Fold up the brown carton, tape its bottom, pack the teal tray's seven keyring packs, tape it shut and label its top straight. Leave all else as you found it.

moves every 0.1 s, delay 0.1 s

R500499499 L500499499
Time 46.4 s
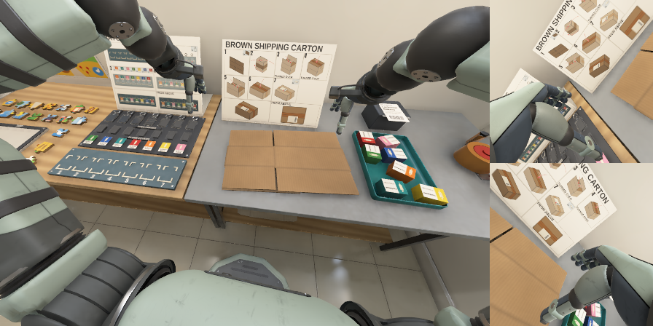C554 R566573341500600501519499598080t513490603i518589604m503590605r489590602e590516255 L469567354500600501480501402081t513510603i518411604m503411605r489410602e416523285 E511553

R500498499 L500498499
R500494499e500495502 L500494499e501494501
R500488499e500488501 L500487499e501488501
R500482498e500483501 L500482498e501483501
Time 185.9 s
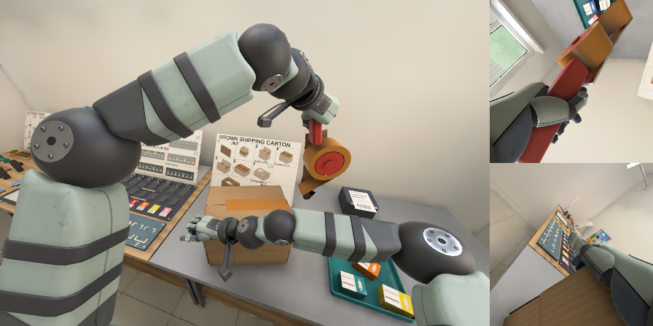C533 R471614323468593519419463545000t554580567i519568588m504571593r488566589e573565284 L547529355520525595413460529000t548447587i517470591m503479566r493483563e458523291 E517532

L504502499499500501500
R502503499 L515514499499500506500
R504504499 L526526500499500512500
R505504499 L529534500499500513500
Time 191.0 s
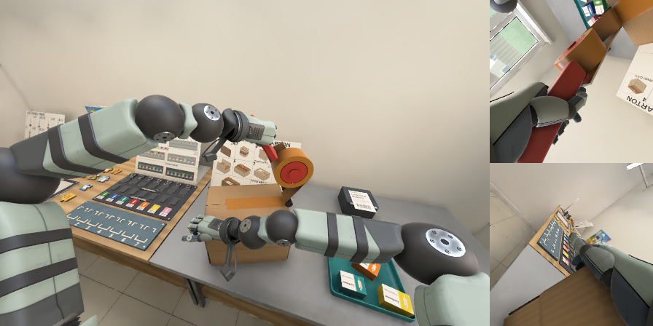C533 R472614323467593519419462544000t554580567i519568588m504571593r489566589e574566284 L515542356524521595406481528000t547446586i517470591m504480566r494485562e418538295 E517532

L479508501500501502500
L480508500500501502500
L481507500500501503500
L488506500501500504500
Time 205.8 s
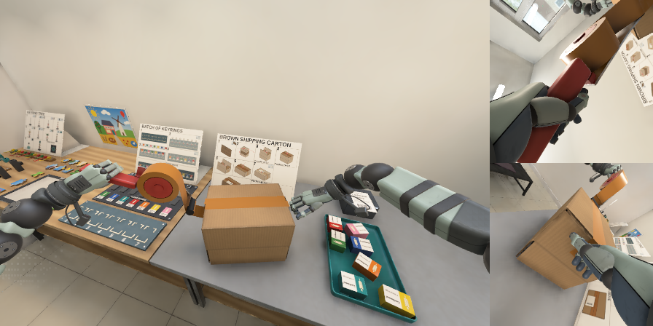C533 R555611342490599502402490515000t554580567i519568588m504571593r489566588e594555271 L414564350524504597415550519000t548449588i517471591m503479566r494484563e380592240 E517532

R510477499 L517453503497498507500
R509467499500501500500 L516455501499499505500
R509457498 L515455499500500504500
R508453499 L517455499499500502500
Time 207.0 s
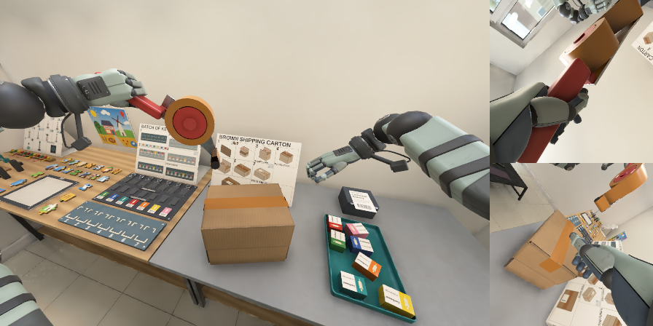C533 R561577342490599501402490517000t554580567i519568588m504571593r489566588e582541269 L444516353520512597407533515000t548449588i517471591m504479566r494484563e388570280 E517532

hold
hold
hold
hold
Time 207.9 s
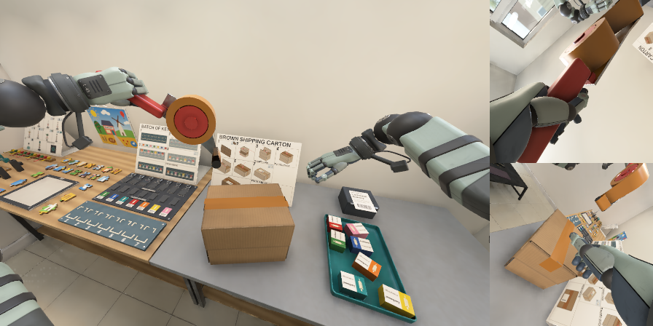C533 R561577343490599501402490517000t554580567i519568588m504571593r489566588e583542270 L444515353520512597407533515000t548449588i517471591m504479566r494484563e388569280 E517532

R500492497e499494501 L501491497e501492501
R501485498e499487502 L501484498e500485500
R501479498e498482502 L501477498e501479501
R501474498e496481503 L501472497e503475504
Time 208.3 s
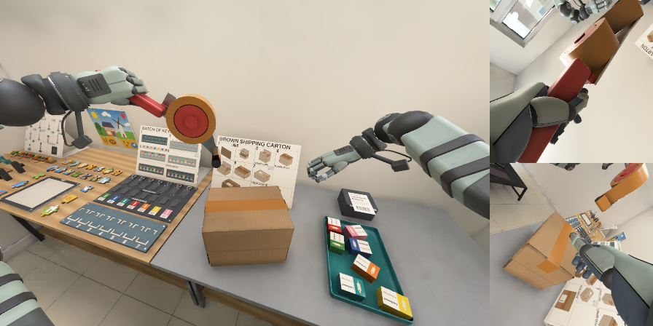C533 R561576342490599502402490517000t554580567i519568588m504571593r489566588e583541269 L444515353520512597407533515000t548449588i517471591m504479566r494484563e389569280 E517532

R501475498e496481503 L501474498e502476503
R500478498e498481502 L501477498e501478502
R500480498e499481502 L501479498e500480501
R501479498e499481502 L501478498e500479500
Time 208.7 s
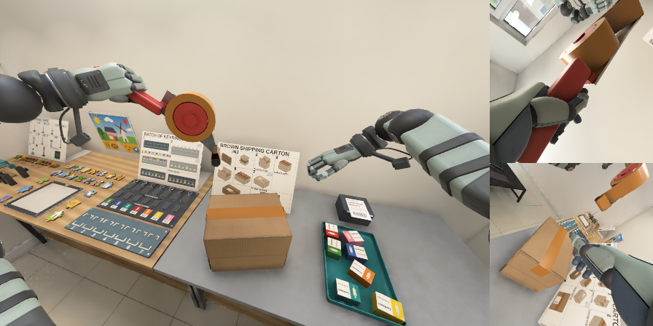C533 R561575343490600501402490517000t554580567i519568588m504571593r489566588e582542269 L444514353520512597407533515000t548449588i517471591m504479566r494484563e389569281 E517532

R501479497e499481502 L500478498e500478500
R501479497e499481502 L501477498e501479501
R501479498e498481502 L501477498e501479501
R501482498e500482502 L501480498e499481499
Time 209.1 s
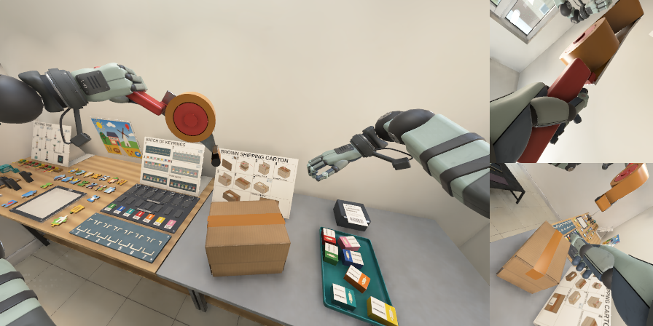C533 R561575342490599502402490517000t554580567i519568588m504571593r489566588e582542269 L444514353520512597407533515000t548449588i517471591m504479566r494484563e389569281 E517532

R500488498e501485502 L501487498e497486497
Re500494502
hold
hold
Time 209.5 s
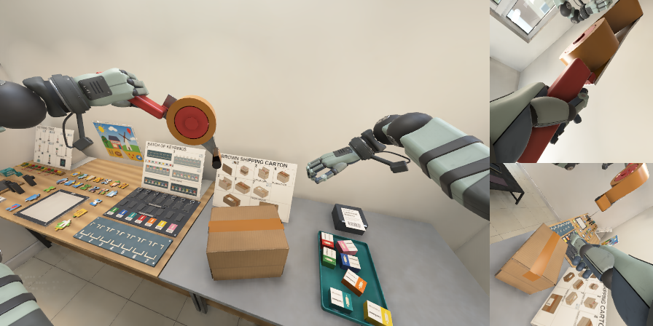C533 R561577343490599501402490517000t554580567i519568588m504571593r489566588e583542269 L444516353520512597407533515000t548449588i517471591m504479566r494484563e388569280 E517532

L501497498
R501499497
B501499498
B505494491
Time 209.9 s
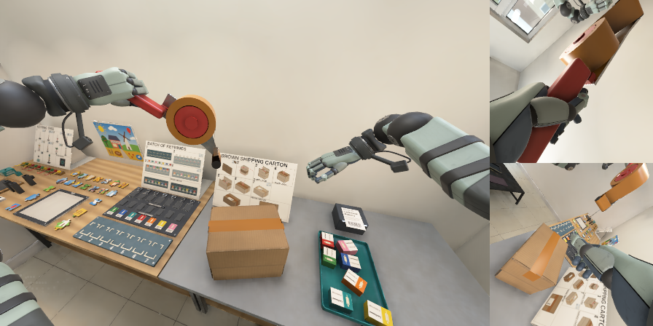C533 R561577342490599501402490517000t554580567i519568588m504571593r489566588e583542269 L444516353520512597407533515000t548449588i517471591m504479566r494484563e388569280 E517532

B512485479
B520475465
B527466453
B532458444
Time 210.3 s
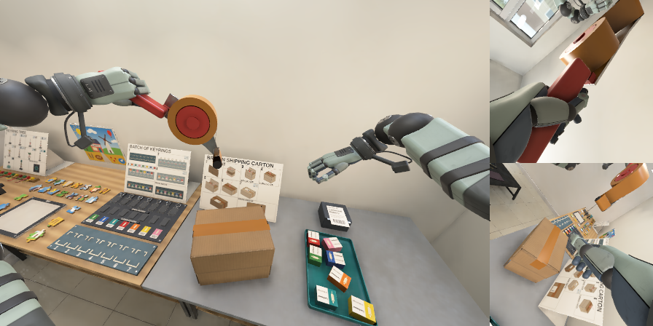C532 R563576343491600502402491517000t554580567i519568588m504571593r489566588e583542271 L446516354520512597407533516000t548449588i517471591m504479566r494484563e388569279 E517532

B536453437
B538450432
B538449430
B537450432
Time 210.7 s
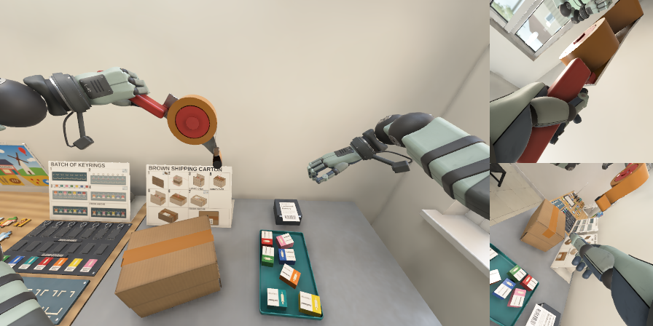C533 R562577342490599501402490517000t554580567i519568588m504571593r489566588e579542269 L445516353520512597407533515000t548449588i517471591m504479566r494484563e383569275 E517532

B535453436
B531458443
B526465452
B521474464
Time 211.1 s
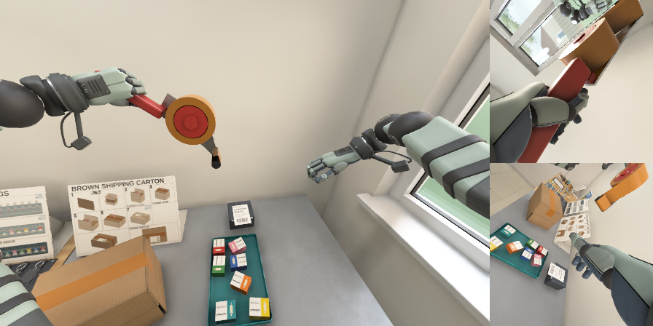C533 R561577342490599501402490517000t554580567i519568588m504571593r489566588e579541268 L444515353520512597407533515000t548449588i517471591m504479566r494484563e383569276 E517532

B514484477
B506493490
hold
hold
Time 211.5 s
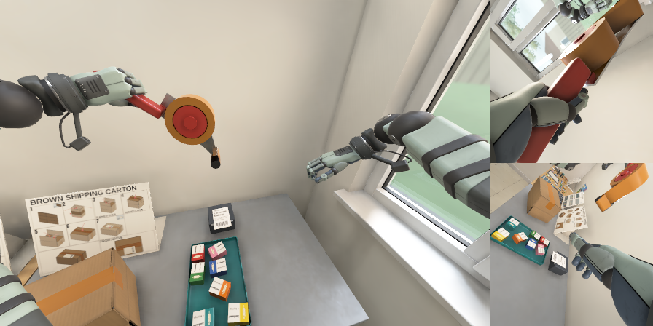C533 R560577342490599502402490517000t554580567i519568588m504571593r489566588e582541268 L444515352520512597407533515000t548449588i517471591m504479566r494484563e386569279 E517532

hold
hold
hold
hold
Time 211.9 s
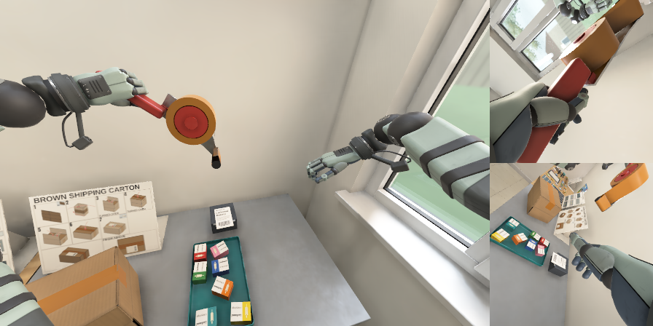C533 R561577342490599501402490517000t554580567i519568588m504571593r489566588e583542269 L445516353520512597407533515000t548449588i517471591m504479566r494484563e389569280 E517532

hold
hold
hold
E499501
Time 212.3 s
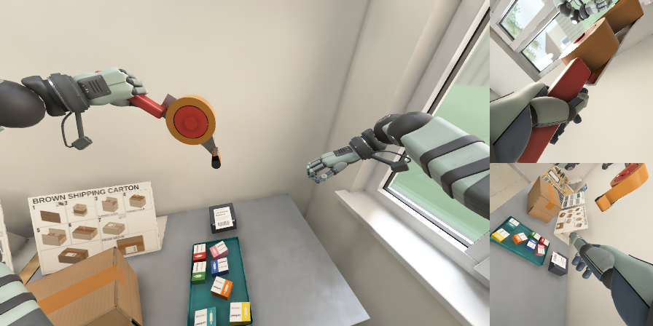C533 R561577342490600502402490517000t554580567i519568588m504571593r489566588e583541269 L444515353520512597407533515000t548449588i517471591m504479566r494484563e388569280 E517532

E484511
E456531
E428551
E415561
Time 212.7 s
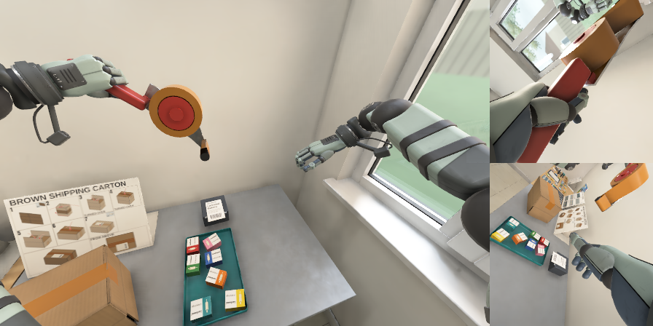C539 R544574350490599500401490502000t554580567i519568588m504571593r489566588e576539281 L426513344506512599406533501000t548449588i517471591m504479566r494484563e382567263 E509538

E424554
E451535
hold
hold
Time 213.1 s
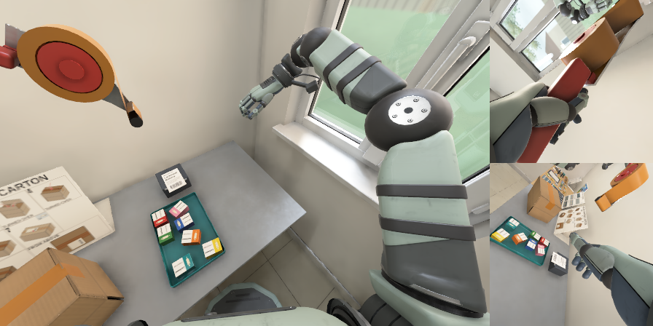C549 R511570359490599498403490477000t554580567i519568588m504571593r489566588e560535300 L400509323481512597408533478000t548449588i517471591m504479566r494484563e376563234 E494548

hold
hold
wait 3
R504500499500501500500
R510500500500504499500
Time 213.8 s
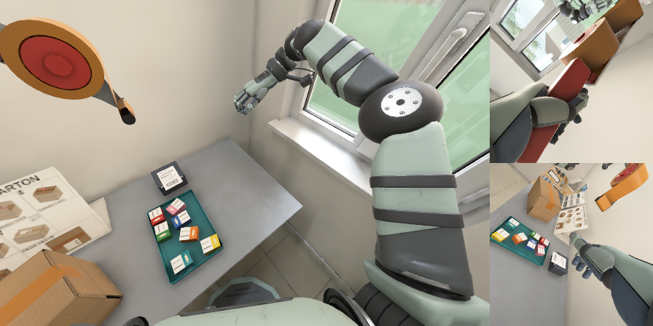C550 R509570359490599497404490476000t554580567i519568588m504571593r489566588e559535301 L398509322479512597409533476000t548449588i517471591m504479566r494484563e376563232 E493549

R518500500500507499500
R526500500500510499500
R533501500500514498500 L503498498
R539502499500516498500
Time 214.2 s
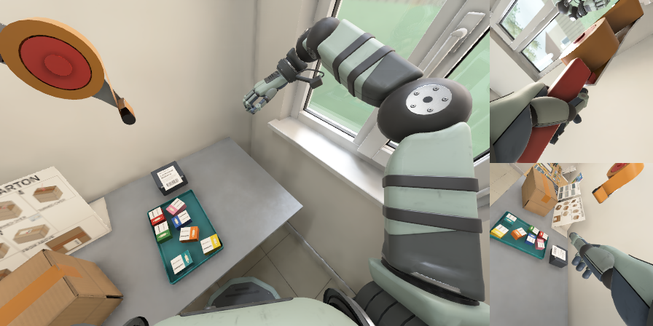C550 R520571360493600498401492491000t554580567i519568588m504571593r489566588e568533298 L398509322479512597409533476000t548449588i517471591m504479566r494484563e376563232 E493549

R544504496500518498500e540495483
R547507492499520498500e545496479
R547510488499520499500e545500476
R546513484500520499500
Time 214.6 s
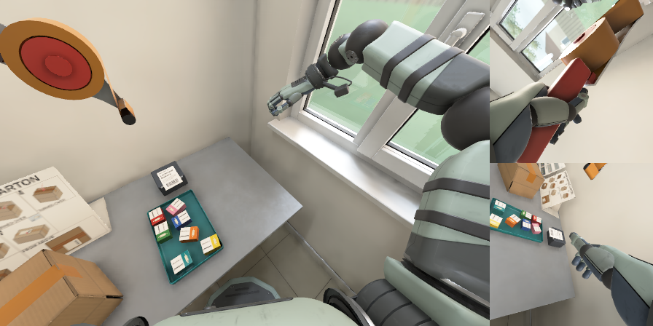C550 R536573358495600499402495517000t554580567i519568588m504571593r489566588e583531291 L398509322479512597409533476000t548449588i517471591m504479566r494484563e376563232 E493549

R542515480500520500500
R537517477500519501500
R531519475500517501500
R525520473501516501500
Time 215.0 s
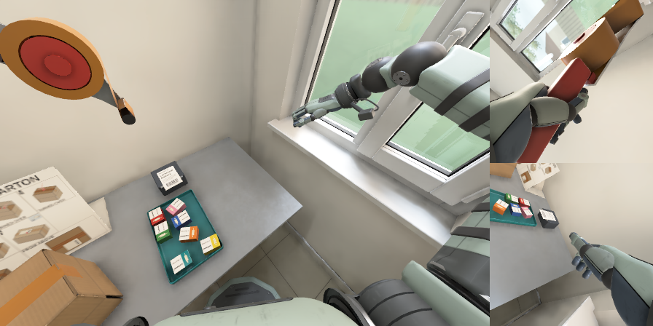C550 R553581350494600501411494545000t554580567i519568588m504571593r489566588e603536278 L398509322479512597409533476000t548449588i517471591m504479566r494484563e376563232 E493549

R518519473502514502500
R511518475503511503500
R506516478503509503500
R503513480503508503500
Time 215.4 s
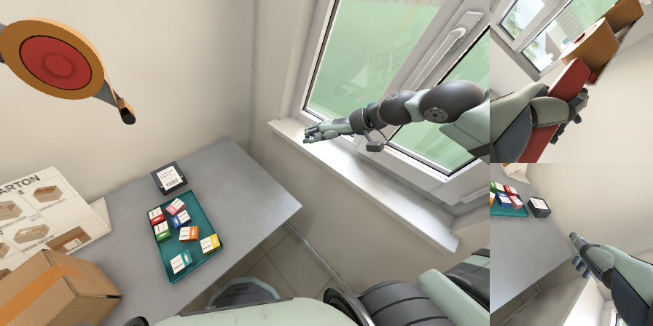C550 R560589340491599506422489561000t554580567i519568588m504571593r489566588e618547266 L398509322479512597409533476000t548449588i517471591m504479566r494484563e376563233 E493549

R501510483503507502500
R499508487503505502500
R498505490502503502500
R499502494
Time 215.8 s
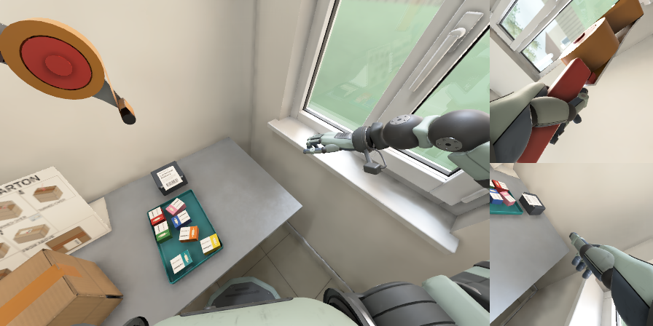C550 R560594334488599511428484568000t554580567i519568588m504571593r489566588e624558259 L398509322479512597409533476000t548449588i517471591m504479566r494484563e376563233 E493549

R500501497501500500500
hold
hold
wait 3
R499498498
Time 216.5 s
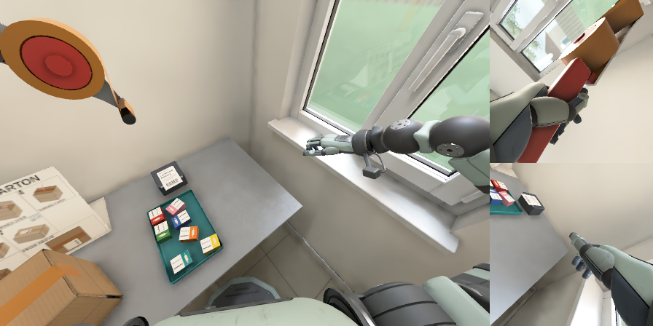C550 R559594333488598512429483568000t554580567i519568588m504571593r489566588e625560258 L398509322479512597409533476000t548449588i517471591m504479566r494484563e376563233 E493549

hold
hold
hold
L516519507493502497500
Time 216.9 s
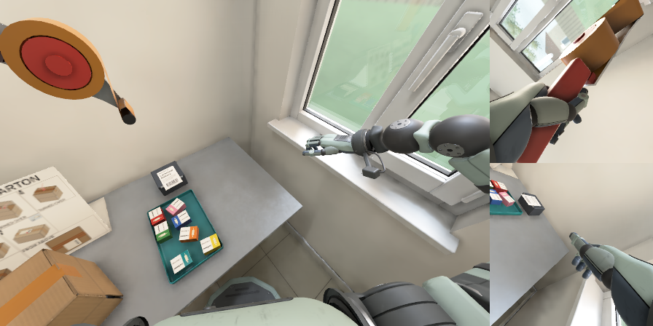C550 R559594333488598512429483568000t554580567i519568588m504571593r489566588e624560258 L398509322479512597409533476000t548449588i517471591m504479566r494484563e376563233 E493549

L531541516485503495500
L538549520482504495500
L538548520483504494500
L537549519483504494500
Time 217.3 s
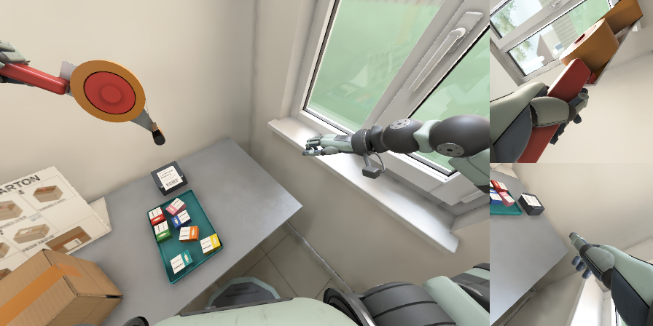C550 R559594333488598512429483568000t554580567i519568588m504571593r489566588e624560258 L413530330485536592409532473000t548449588i517471591m504479566r494484563e376563236 E493549

L536548519483504494500
L536548519482504494500
L536549519482504495500e507499530
L536549520483504495500e509501533
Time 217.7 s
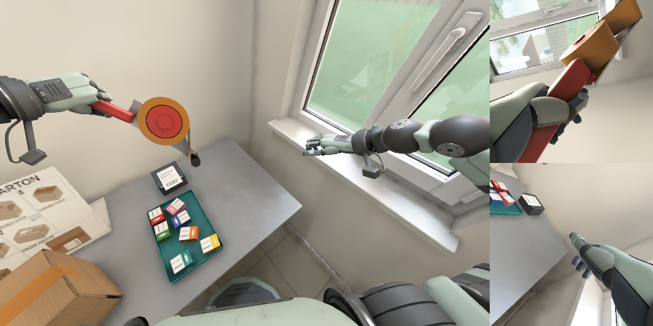C550 R559594332488598512429483568000t554580567i519568588m504571593r489566588e624560258 L427550338492557582410530470000t548449588i517471591m504479566r494484563e377563242 E493549

L536548520483504494500e510503533
L536548520483504494500e513503535
L536549519482504494500e516506538
L535549519482504494500
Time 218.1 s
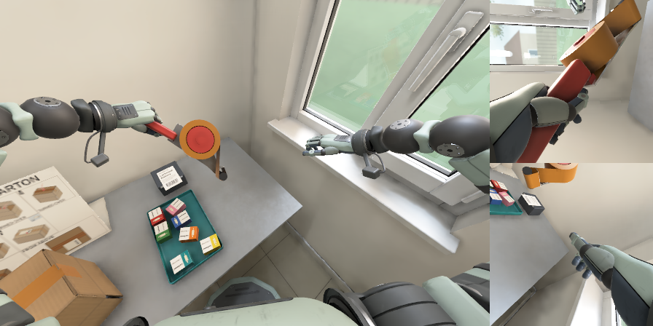C550 R559594332488598512429483568000t554580567i519568588m504571593r489566588e624560258 L443573347501577564409528468000t548449588i517471591m504479566r494484562e381564256 E493549

L535549520483504494500i500501499r501501494
L536549520483504494500
L536549520482504494500
L536549520482504494500e537515540
